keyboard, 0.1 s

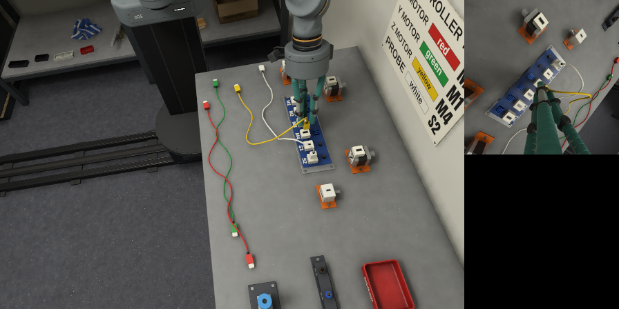R 120 700 503, 3 95 -32, 12 -32 -94, 19. Camera 774, -9 86 50, 99 11 0

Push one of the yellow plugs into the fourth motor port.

> f2 w1 x12
